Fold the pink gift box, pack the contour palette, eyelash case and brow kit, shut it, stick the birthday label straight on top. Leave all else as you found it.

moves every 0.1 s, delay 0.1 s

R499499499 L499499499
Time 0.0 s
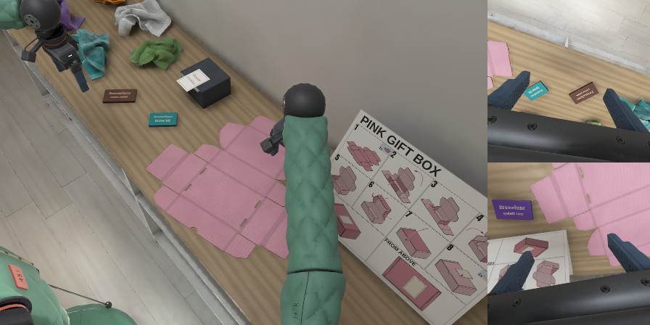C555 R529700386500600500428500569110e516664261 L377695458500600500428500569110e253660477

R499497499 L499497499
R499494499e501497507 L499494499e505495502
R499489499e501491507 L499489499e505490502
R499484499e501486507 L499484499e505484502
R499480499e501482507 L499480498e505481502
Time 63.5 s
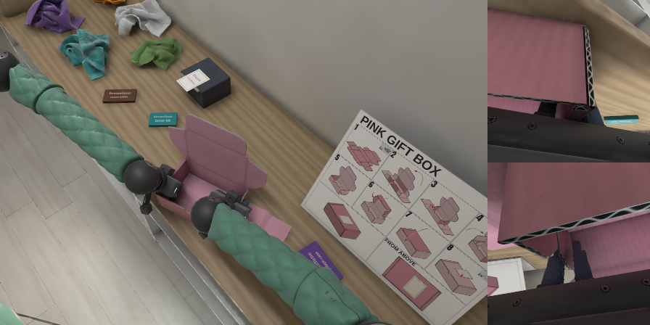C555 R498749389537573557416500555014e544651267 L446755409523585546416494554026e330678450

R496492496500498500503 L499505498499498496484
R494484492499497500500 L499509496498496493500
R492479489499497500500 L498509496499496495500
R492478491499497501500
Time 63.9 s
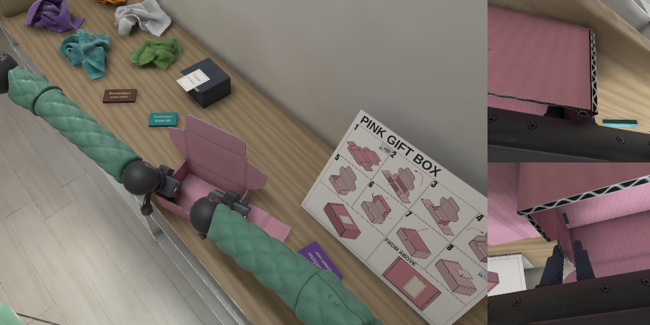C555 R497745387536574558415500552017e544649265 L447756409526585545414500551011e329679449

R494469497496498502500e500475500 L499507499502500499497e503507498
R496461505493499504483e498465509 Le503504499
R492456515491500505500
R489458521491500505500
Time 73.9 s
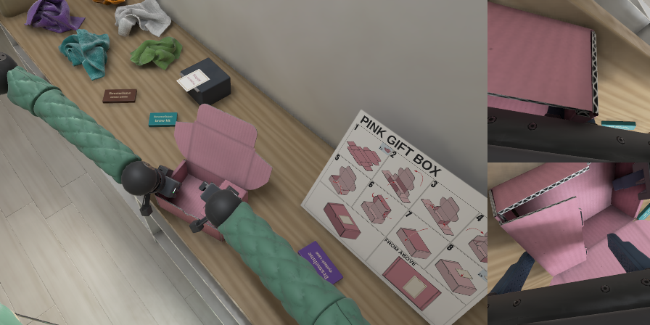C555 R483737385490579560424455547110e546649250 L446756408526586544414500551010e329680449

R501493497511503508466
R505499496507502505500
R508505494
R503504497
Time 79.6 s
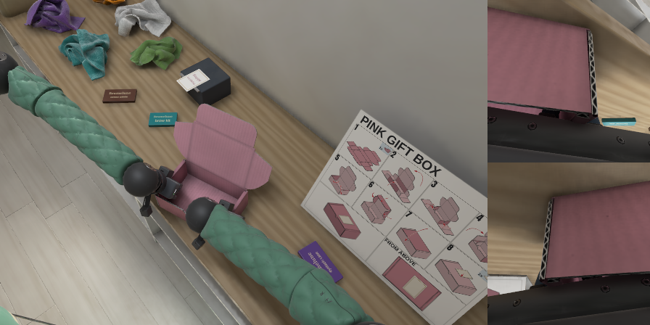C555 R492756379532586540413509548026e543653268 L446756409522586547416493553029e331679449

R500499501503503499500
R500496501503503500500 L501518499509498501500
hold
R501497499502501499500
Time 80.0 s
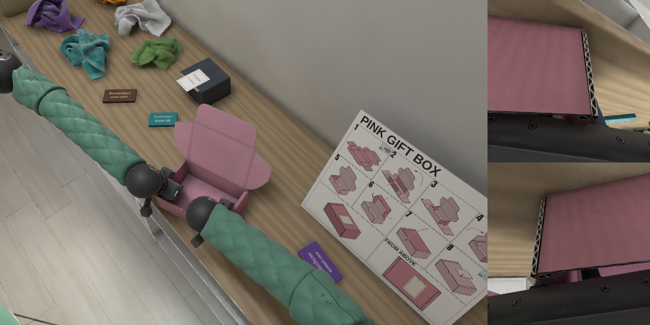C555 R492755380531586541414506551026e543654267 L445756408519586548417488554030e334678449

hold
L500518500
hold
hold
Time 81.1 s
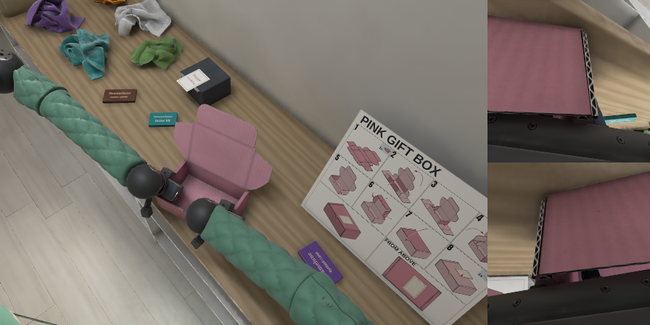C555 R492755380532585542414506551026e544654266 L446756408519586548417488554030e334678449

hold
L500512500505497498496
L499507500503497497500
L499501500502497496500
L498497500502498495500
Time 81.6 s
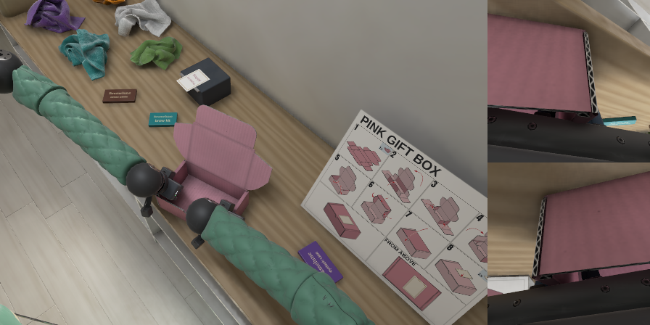C555 R492755380532585542415506552026e544654266 L446756408519587546416491553026e333679449

R499499499500500500500 L498496500502498496500
L498496500
hold
L499498499501500499500
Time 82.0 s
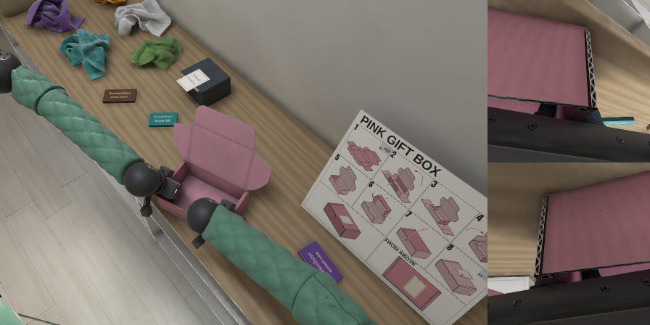C555 R493755380531585542415506552026e544654266 L446755408522586547415493552026e331679449

hold
hold
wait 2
L498500500
hold
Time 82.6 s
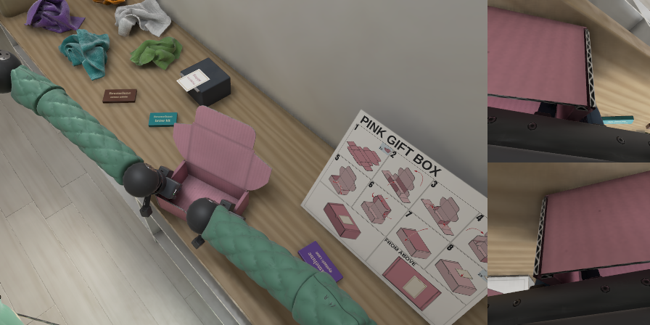C555 R492755380531585542414506551026e544654266 L446755408522585547415494552026e331679449

hold
L499500499
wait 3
R499496499 L498496499
R498480497e501487500 L497480497
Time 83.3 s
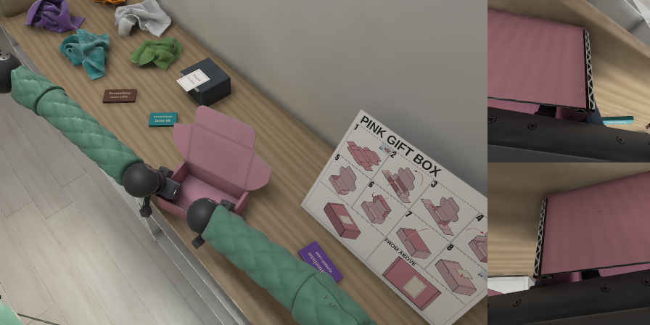C555 R492755380531585542414506551026e544654266 L445755408522585547415494552026e331679449

R496462495 L497462494
R495451494 L497452492
R497453493500500501514 L495453493
R504458491498500504500 L490456506
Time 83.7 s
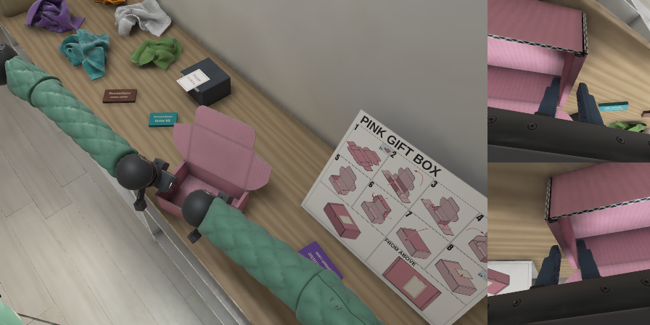C555 R491740378531585542414506551026e545646263 L445740405522585547415494552026e331673451

R511467489496499509500 L484462522500498500540
R519479484493497516500 L476473535497490498540
R524488479491496522500 L471483541495480496540
R527492476490496526500e500495458 L468490544493473495539
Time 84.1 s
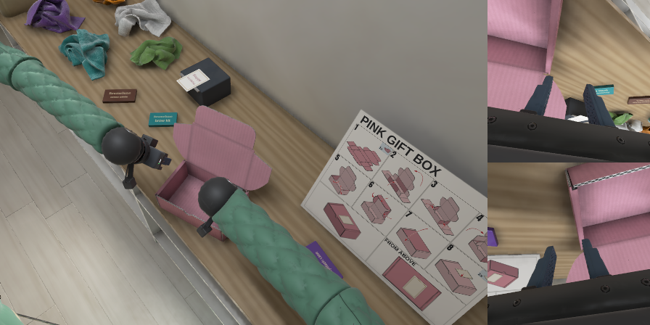C555 R498728372515592536413495549040e546638249 L437726416519586547410497543057e321664453

R527493476490496527500e499499466 L469492544492469494500
R527493476490496527500e499504474 L469495544492468494500
R524494477491497525500 L470498544492469494500
R514495485495498516500 L470500545492469494500
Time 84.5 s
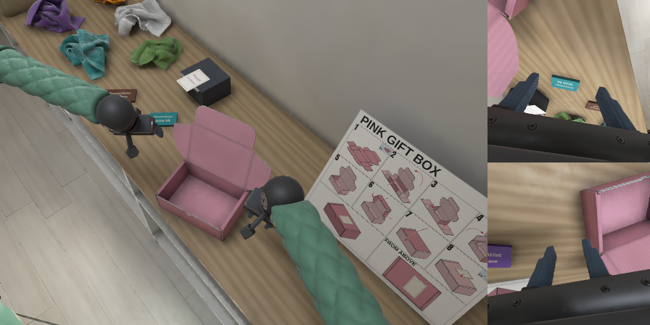C555 R510726362477595523417469547040e545637231 L425724434507590542400507500085e304664453

R504497494498499506500 L470504545492468494500
L471506546492468494500
L473507544493469494500
L473507544493468494500
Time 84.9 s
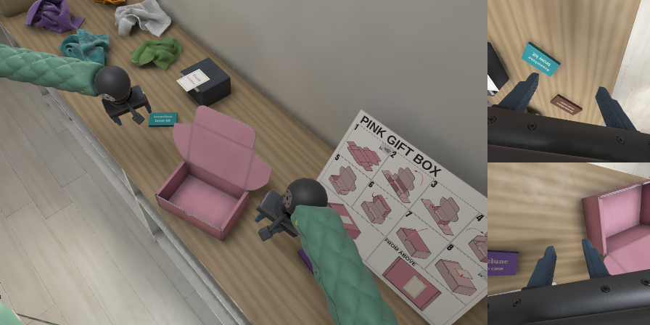C555 R512725359468593519420462547040e545638227 L413726453497595532412513454085e290666450

L474507544492468494500e485503496
L474507544492468494500
L475505543492469494500
L475506544492469494500
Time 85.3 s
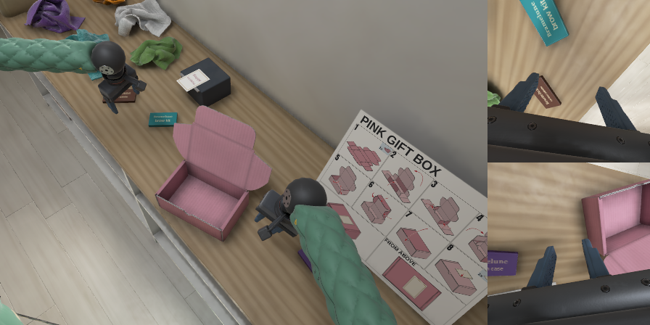C555 R512725359468593519420462547040e545639227 L403729472494598518443511418085e281667448

L475507544492469494500
L476508543493469494500
L476509545493469494500
L478517540495479496500
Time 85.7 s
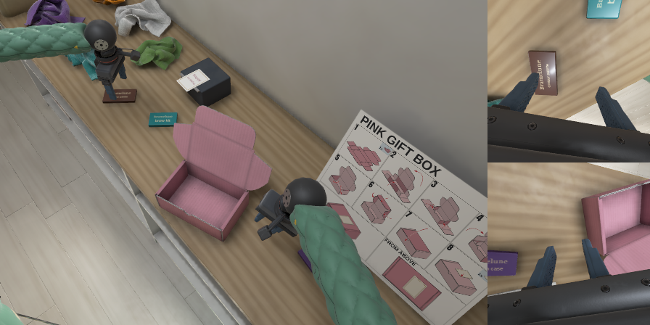C555 R512725359468593519420463547040e545639227 L392733491498600504487503401085e275669446

L481525535498489498500
L487535524
L493538512500499500500e513514501
L497528503e513510502
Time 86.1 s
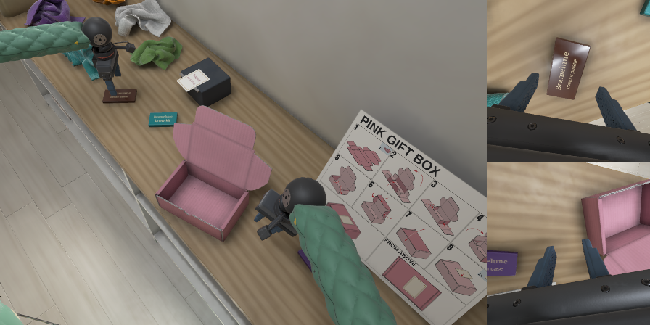C555 R512725360468593519420463547040e545639227 L386745505500600499503499400085e274672445

L499513501
L500502500
hold
hold
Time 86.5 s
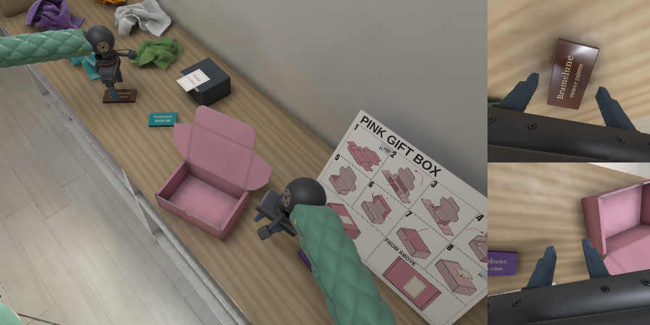C555 R512725360468593519420463547040e545639227 L385751506500600499503499400085e275674445

hold
hold
R499499499 L501497498
hold
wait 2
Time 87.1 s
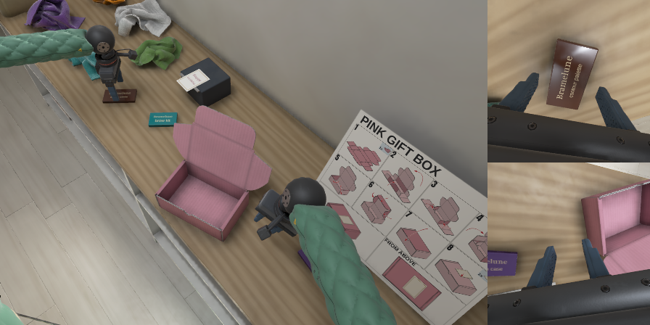C555 R512725360468593519420463547040e545639227 L386751505500600499502499400085e275674445

L499506498
L499514498
L498518497
L498516497501499500500
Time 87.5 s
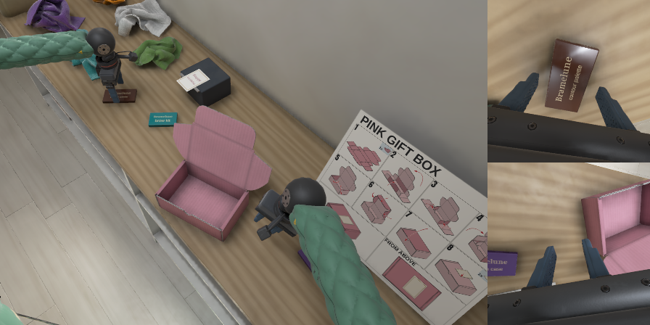C555 R512725359468593519420463547040e545639227 L385754505500600500502500400085e275675445

L499510498
hold
hold
L499498498500500500471
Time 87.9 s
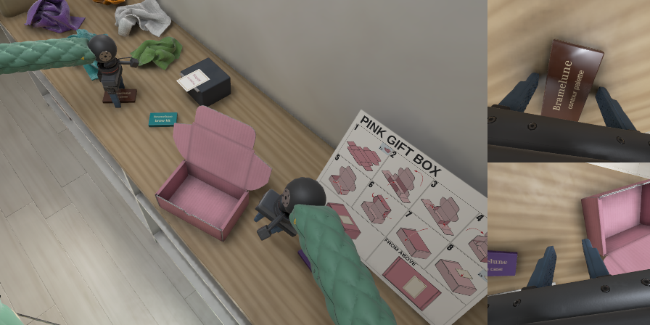C555 R512725360468593519420463547040e545639227 L385759505500600500503500400085e276677444

hold
hold
hold
hold
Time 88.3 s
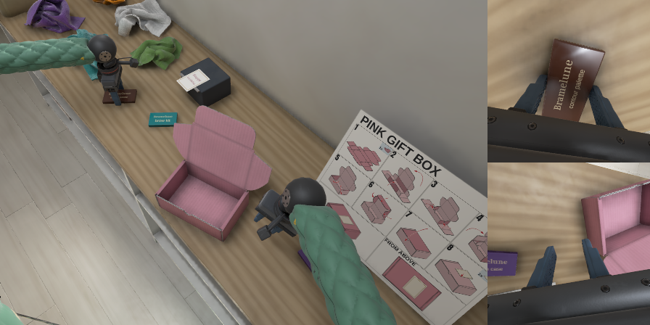C555 R512725359468593519420463547040e545639227 L385759504500600500503500400060e275677444

hold
hold
L500498499500500500495
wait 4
L500475499
L500451499
L501439497
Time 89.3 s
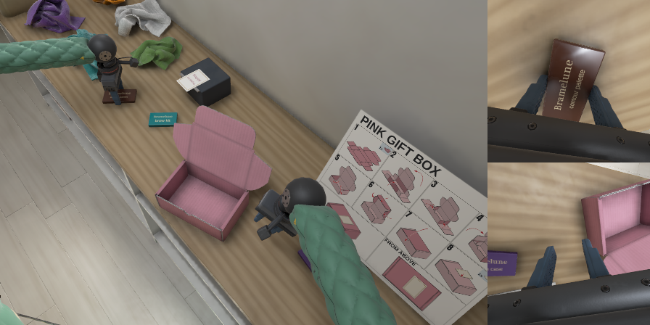C555 R512725360468593519420463547040e545639227 L385756504500600500503500400060e275676444

L503441490
L509452478500503500500
L516461465500505500500
L520478454499506500500
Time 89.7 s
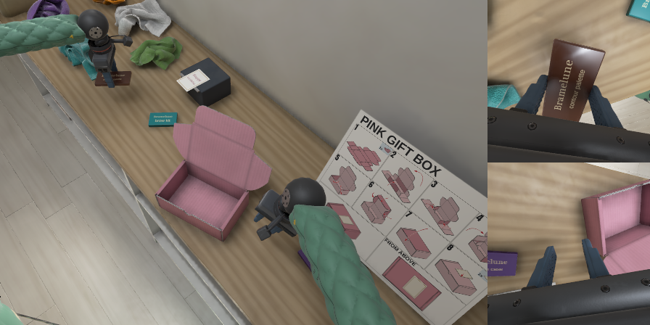C555 R512725359468593519420463547040e545639227 L387732500500600501502501400060e272669445

L523487448499507500500e511499504
L523494446499507500500
L524495445500507500500
L523495446500507500500
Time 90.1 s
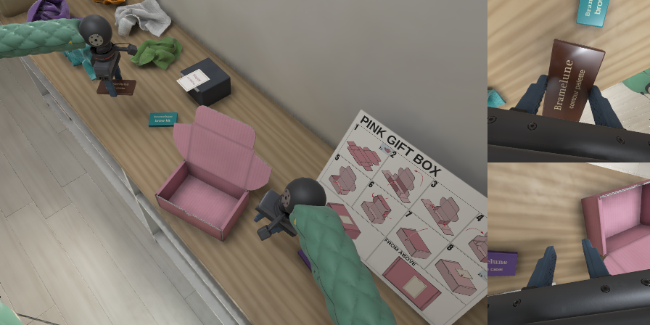C555 R512725360468593519420463547040e545639227 L396726480500600500492500400060e273667446

L523495447499507500500
R499498499 L523495446499507500500
L523495446500507500500
L525495446500507500500e530505507
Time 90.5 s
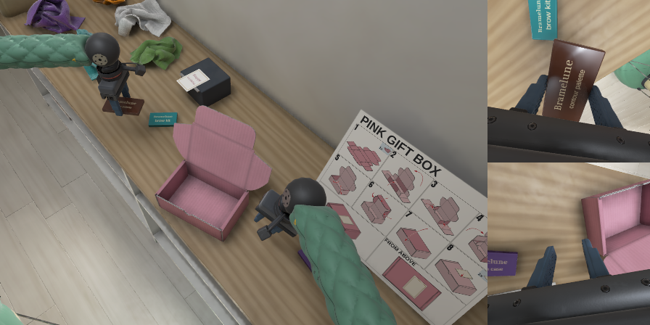C555 R512725359468593519420463547040e545639227 L405725458500600500482500402060e279669447

L526496448500507500500
L530497450499507500500
L535499453499507500500
L539501457500507500500
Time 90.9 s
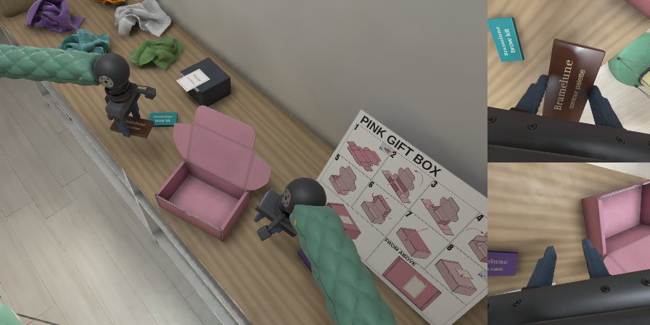C555 R512725359468593519420463547040e545639227 L417723437500600500472500404060e291672450

L540502461500507500500
L542503461500507499500
L542503462500506499500
L541503462500506499500
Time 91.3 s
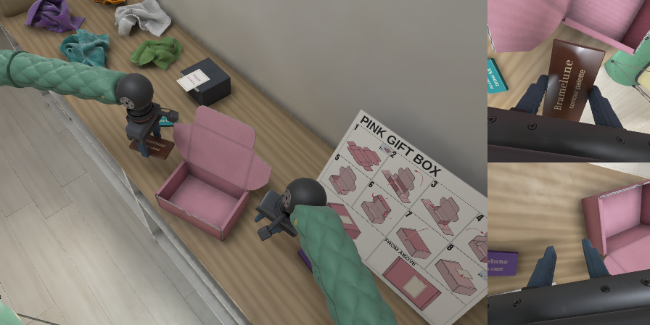C555 R512725359468593519420462547040e545639227 L434725419500600500463500407060e312676451

L541503463500507500500e556506495
L542504462500507500500
L542503463500507499500
L540504463500505499500
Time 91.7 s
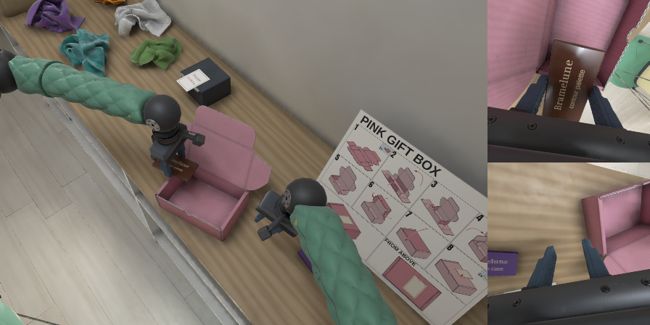C555 R512725359468593519420462547040e545638227 L452727404499600500454500411060e335679449

L534503468500503500500
L522501479
L511499489
L502499497
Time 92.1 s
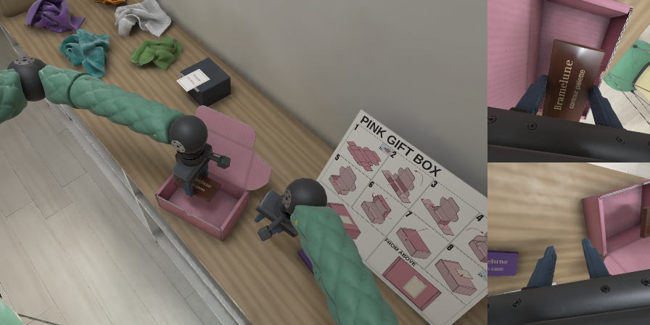C555 R512725359468593519420462547040e545638228 L467729391499600500449500414060e353681444

hold
hold
L499498499
L499501499
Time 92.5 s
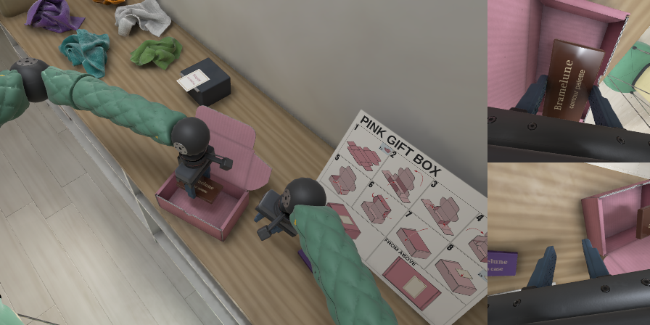C555 R512725359468593519420463547040e545638228 L468729390500600500449500414060e354682444

L498514500
L497530500
L497538500
L498539501500500499500
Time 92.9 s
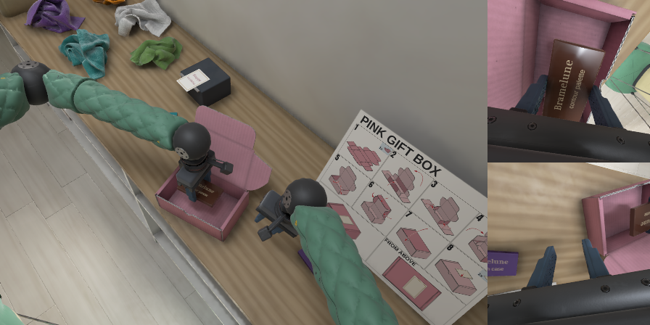C555 R512725359468593519420462547040e545638228 L468735390499600500449500414060e354685443

L498538501
L498537500
L498526499
L499515499
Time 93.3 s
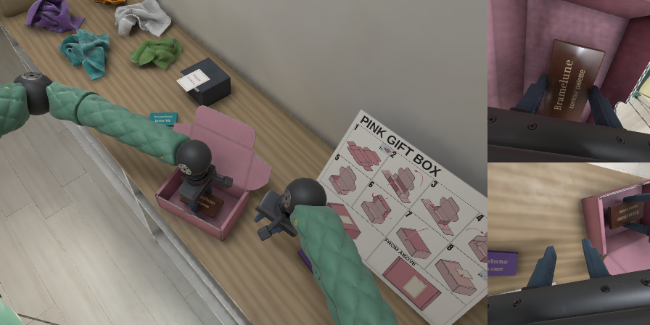C555 R512725359468593519420462547040e545638228 L468752390500600500449500414060e352692441

L499508499
L499507500500500500513
L499503500
hold
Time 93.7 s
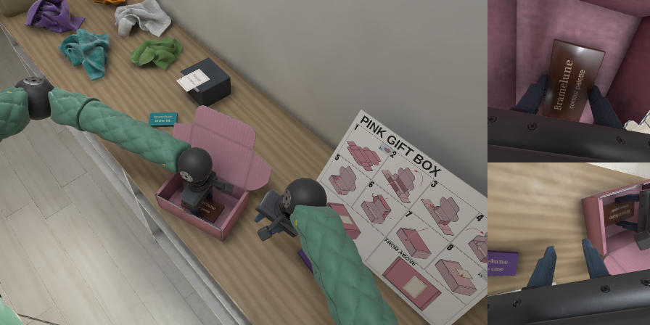C555 R512725359468593519420462547040e545638228 L468758390500600500449500414060e352695440

hold
L498499500
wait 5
L498499501
hold
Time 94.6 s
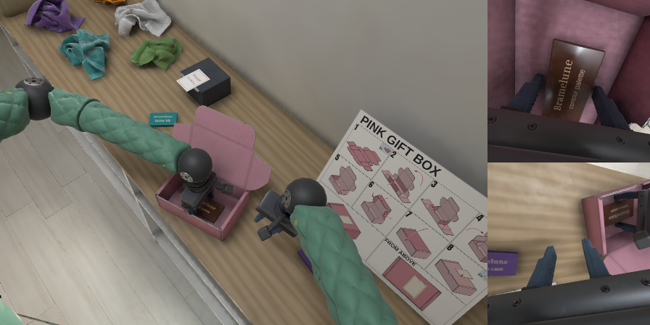C555 R512725359468593519420462547040e545638228 L468758390500600500449500414073e352695440

hold
hold
R507498497499505500540 L498482499
R516497494497511500540 L498466499
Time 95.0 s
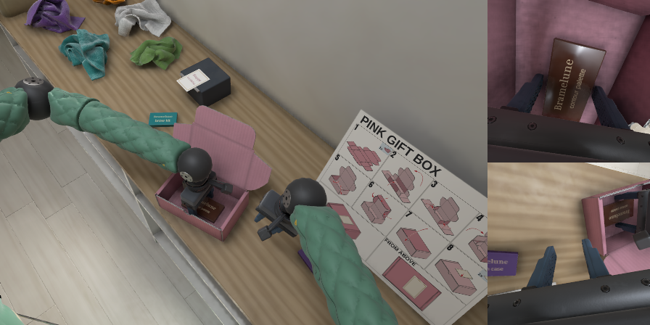C555 R512725359468593519420462547040e545638228 L468758390500600500449500414073e351695440

R521496492495520500540 L499457500
R520496492494527500531e499495496 L498459500
R521496492493531499500 L498457500
R520497493493531499500 L495460501500501500466
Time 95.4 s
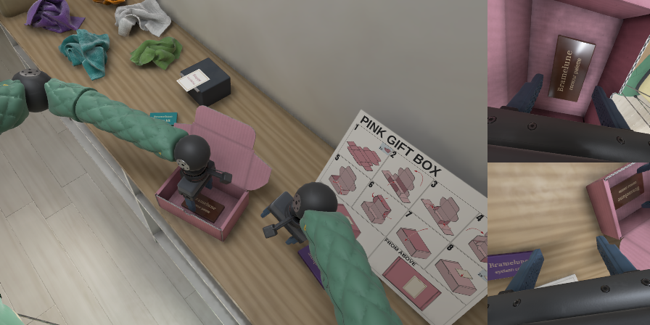C555 R520725356473594521436466568080e544637223 L467743390500600500449500414073e352688442

R520499493493530500500 L488464506500506498500
R521501492493531500500 L479469510501514496500
R520502492493531499500e500495505 L471480514502522494500
R519504492493531499500 L466489516502529493500
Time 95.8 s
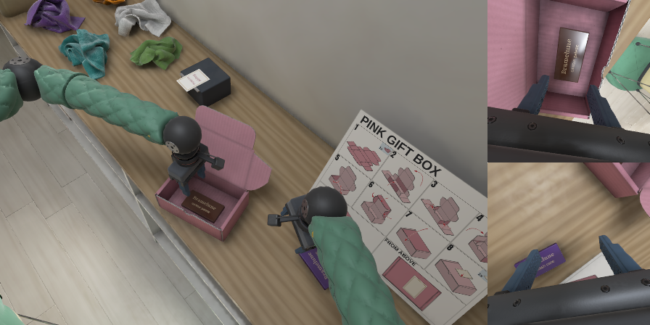C555 R529725354482596521472474592087e544636220 L463729392503600501442502419046e347681446

R519505492493531500500 L464496517502532492500e450492509
R519506492493531500500 L465497518502533491500
R519508492493531499500 L465499516502533491500
R517511491493531499500 L465500515502533492500
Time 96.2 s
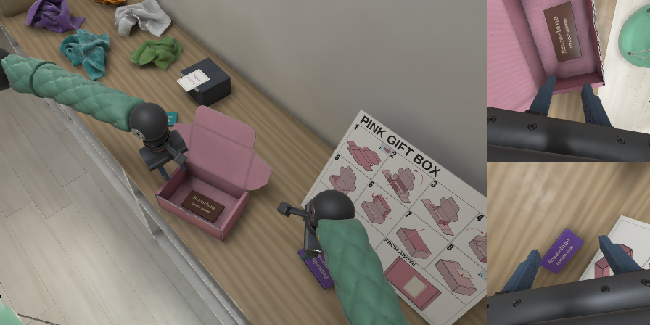C555 R538727350492598517516484597087e543633220 L449725400515599500413513452039e325677451

R516511492493531500500 L465497516502533492500
R515513493493531500500 L464497516502533492500
R513515494493530500500 L464498515502532491500
R510516494493529499500e503501522 L464498515502532491500
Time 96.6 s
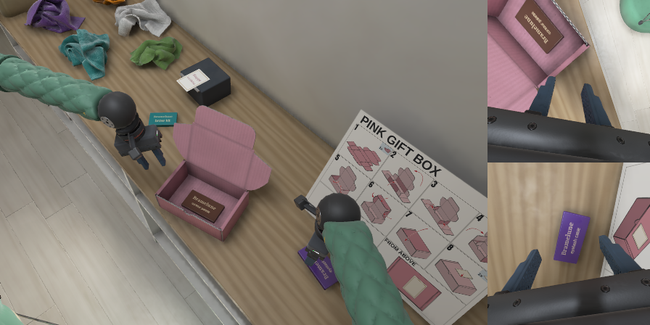C555 R546733347498600509558494581087e544634222 L435725406525596493403525498039e301674451

R507518494494526499500 L463498516502533491500
R505517496495520500500 L466498514502530492500
R504520497497512500500 L478499509501519495500
R503520498 L492498502501508498500
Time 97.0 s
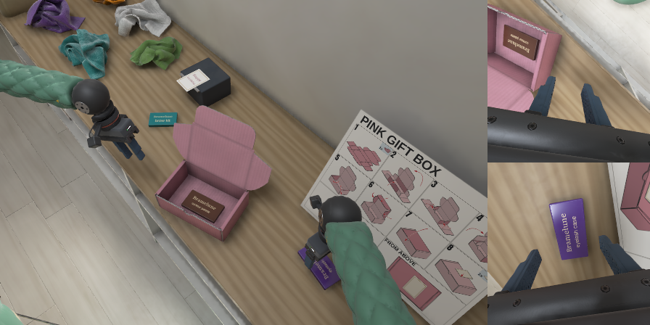C555 R549741345500600501584500555087e545635227 L420725413532593483417537541039e278671447

R502521498
R501519499 L500499499
R499511499
hold
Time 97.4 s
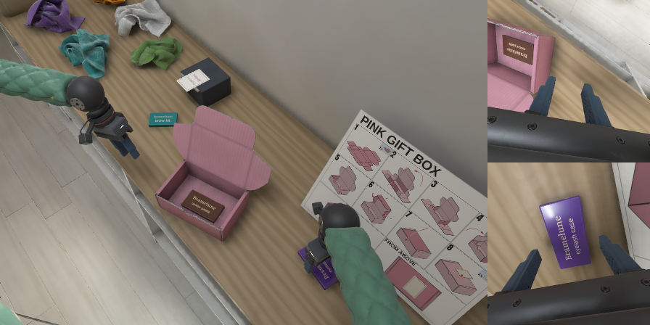C555 R551750345500600500586500552087e545639230 L418725414533593481420538547039e276670446

hold
hold
hold
hold
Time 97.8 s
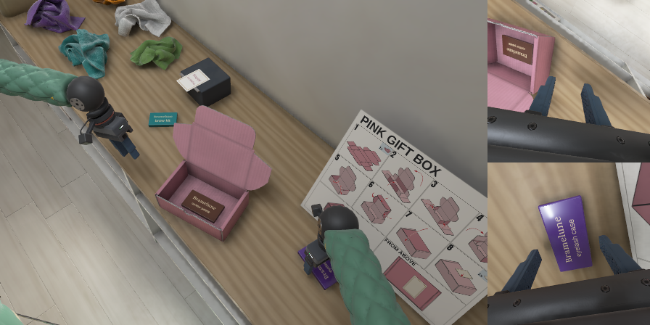C555 R550751344500600500585500552087e545639230 L418725413533593481420538547039e276670446

L500499500
R499498500
hold
L499499499
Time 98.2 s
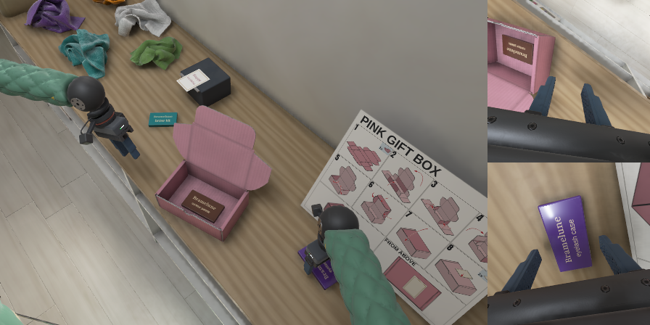C555 R550751345500600500585500552087e545639230 L419725414532593481420538547039e276671446

hold
hold
R498506501
R497514501e501504517
R497518501 Le504498502
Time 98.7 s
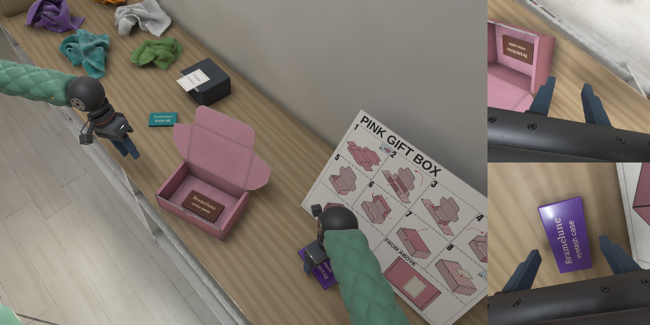C555 R550753345500600500585500552087e545639231 L418725413532593481420538547039e276671446

R498515501e501508515 Le505495502
R498508501
R498505498
hold
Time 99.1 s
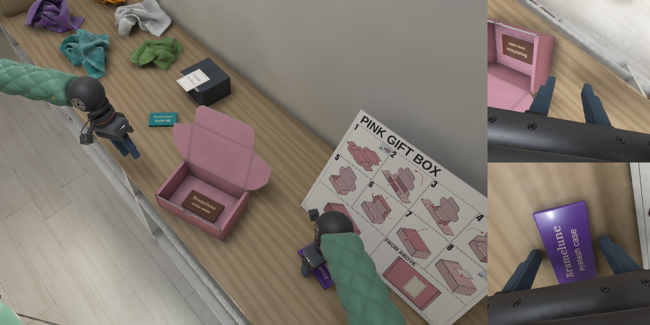C555 R550759345500600500585500552087e546641234 L419725414532593481420538547039e276669446

R499497499500500500471
hold
hold
hold
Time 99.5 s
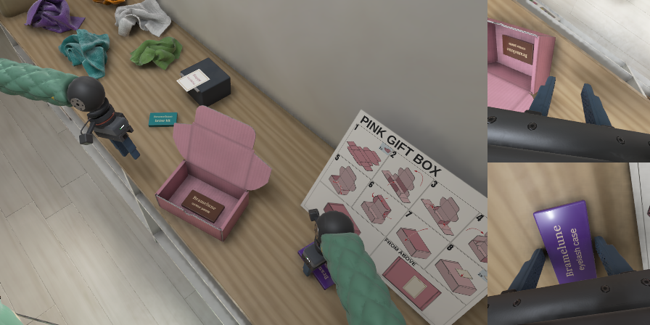C555 R550759345500600500585500552064e546641234 L419725413532593481420538547039e276669446

hold
hold
R499499499500500500495
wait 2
R499476500
R499453500
R497439501500498500500e498478491
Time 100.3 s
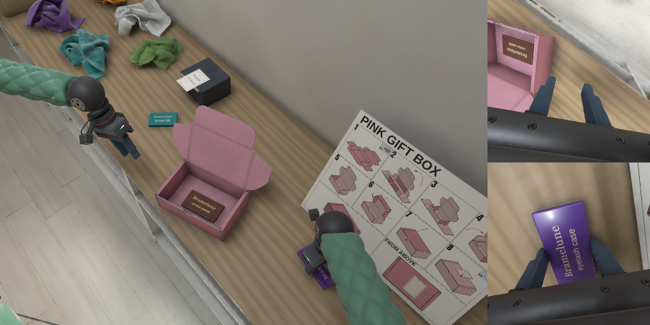C555 R550756345500600500585500552062e545640233 L419725414532593481420538547039e276669446

R491442503500496500500e498480498
R479450510500494500500e499482508
R467463517500493500500
R458478523499492500500
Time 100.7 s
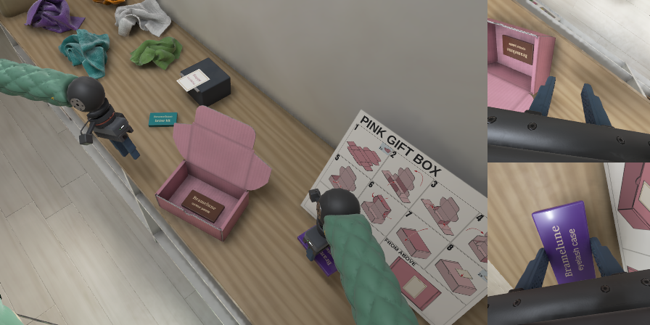C555 R546733347500600500583500556062e544632228 L418725413532593481420538547039e276670446

R452490526499491500500
R449495527500491500500e501494543
R449496527501492500500
R449496526501492500500
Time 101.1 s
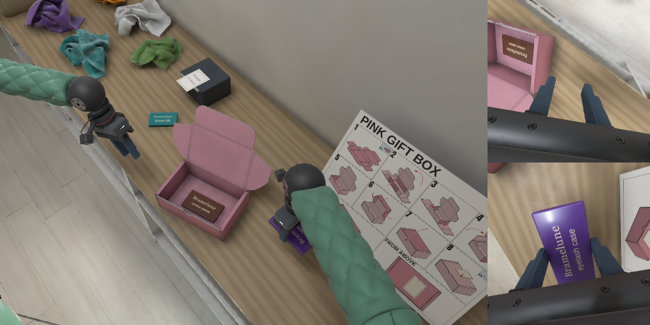C555 R527727358500600499575500566062e545628240 L419725414532593481420538547039e276670446

R448497526500491500500
R450498526500491500500e496498548
R450499526500492501500e494498550
R450500526500492501500e492499551
